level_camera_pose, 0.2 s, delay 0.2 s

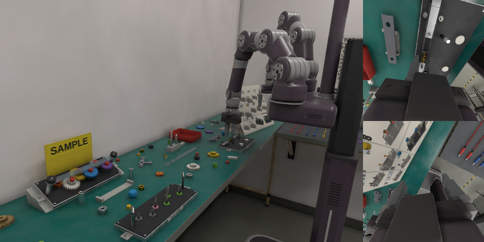R 539 274 1575, 0 100 -1, 100 0 5, 94. L 270 403 1332, 0 100 0, 86 1 -52, 24. Base. Camera 450, 1 24 97, 100 -4 0
R635569644500600499600500505094 L568601583500600500586501448024 B500500500

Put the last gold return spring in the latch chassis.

L558589577500600500590500457024
